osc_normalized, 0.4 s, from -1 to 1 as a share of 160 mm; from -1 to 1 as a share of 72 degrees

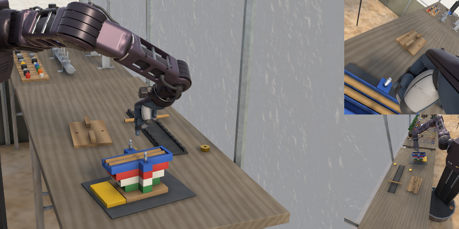R 75 -460 157, -15 15 -98, 69 73 1, 0, tips 20 39 69, 14 45 106, 5 36 66, -9 33 60, -19 33 52. Base. Camera -1097 -892 676, 90 26 -35, 29 -96 2

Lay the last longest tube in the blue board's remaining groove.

[0.001, -0.001, 0.144, 0.000, 0.000, 0.000, 1.00, -0.005, -0.007, -0.001, -0.001, -0.026, -0.006, 0.001, 0.003, -0.006, 0.001, 0.002, -0.010, -0.001, -0.002, -0.007, 0.000, 0.000, 0.000]
